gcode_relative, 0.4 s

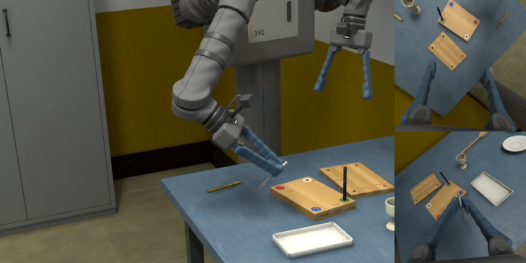R 620 -314 128, 40 64 -66, 77 -62 -13, 5. L 473 -19 221, 12 -25 -96, -90 -44 1, 124. Camera 1774 -1020 694, -86 38 -33, 42 90 -6

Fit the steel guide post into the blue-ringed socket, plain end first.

T1 G91 G1 X13.7 Y24.8 Z4.9 A10.8 B-10.5 C1.0 S0.2
